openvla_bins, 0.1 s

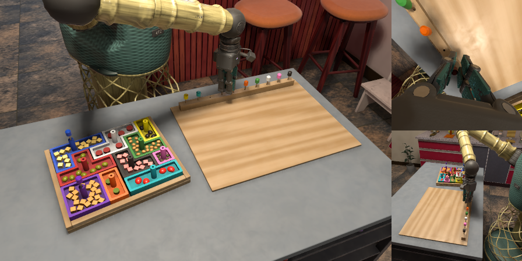R 108 -155 1144, 1 73 68, -48 60 -64, 14. Base. Camera 748, 2 -73 -69

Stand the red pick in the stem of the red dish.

128 121 121 128 128 128 14 128 128 128
